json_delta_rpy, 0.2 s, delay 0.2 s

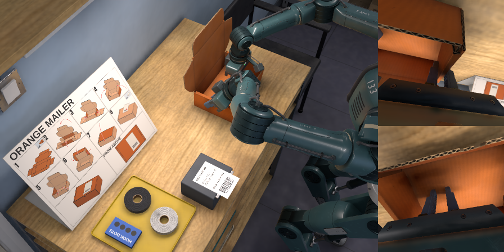R 536 -56 15, 0 0 -100, -1 100 0, 22. L 559 100 49, 59 -1 -81, 1 100 -1, 14. Base. Camera 160 909 1143, 30 -51 -81, -86 -51 0

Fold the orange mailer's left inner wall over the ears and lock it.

{"left": {"position": {"x": 2.2, "y": -0.3, "z": -15.7}, "rotation": {"roll": -0.1, "pitch": -4.3, "yaw": 0.4}, "grip": 0.12}}
